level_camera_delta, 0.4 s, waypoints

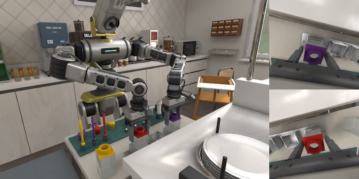R 11 389 604, 0 100 0, -80 0 -60, 72. L 178 390 732, 0 100 0, -80 0 -60, 72. Base. Camera 1279, -1 30 95, 100 2 0

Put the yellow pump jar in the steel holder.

R500484500500500500500 L500484500500500500500 B500500500
